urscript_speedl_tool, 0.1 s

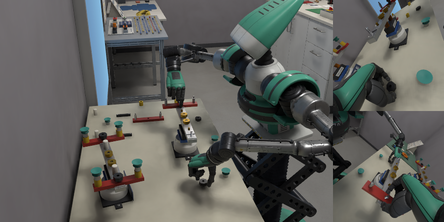R 40 632 1365, -1 100 -2, 14 -2 -99, 14, tips 17 25 124, 17 64 126, 7 45 63, -10 43 56, -22 42 51. L 109 763 1000, 0 100 1, 71 0 -70, 21, tips 15 -22 125, 15 -72 126, 6 -43 74, -10 -40 66, -21 -39 60. Base. Camera 786, -1 44 90, 100 3 0

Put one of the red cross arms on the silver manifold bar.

speedl(in_tool([0.000, 0.000, 0.000, 0.00, 0.00, 0.00]), a=5) # right
rq_move(207) # right
set_thumb([0.000, -0.021, 0.001]) # right
set_index([0.002, 0.032, 0.001]) # right
set_middle([0.000, 0.000, 0.000]) # right
set_ring([0.000, 0.000, 0.000]) # right
set_little([0.000, 0.000, 0.000]) # right
speedl(in_tool([0.002, -0.003, 0.007, 0.00, 0.00, 0.00]), a=5) # left
rq_move(218) # left
set_thumb([0.000, -0.013, 0.000]) # left
set_index([0.000, 0.019, 0.000]) # left
set_middle([0.000, 0.000, 0.000]) # left
set_ring([0.000, 0.000, 0.000]) # left
set_little([0.000, 0.000, 0.000]) # left
set_base([0.000, 0.000, 0.00])
